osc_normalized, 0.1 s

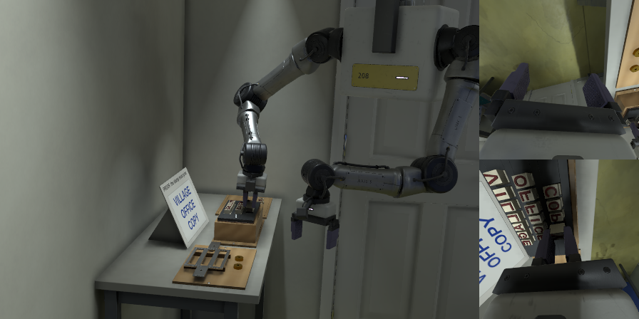R 222 -383 117, -8 -13 -99, -51 86 -7, 19. L 449 -2 139, 0 0 -100, 0 -100 0, 94. Base. Camera 1644 666 612, -78 -60 -19, -62 79 3

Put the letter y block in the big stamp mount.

[0.001, 0.003, -0.012, 0.000, 0.000, 0.000, 1.00, 0.000, 0.000, 0.000, 0.000, 0.000, 0.000, -1.00, 0.000, 0.000, 0.000]
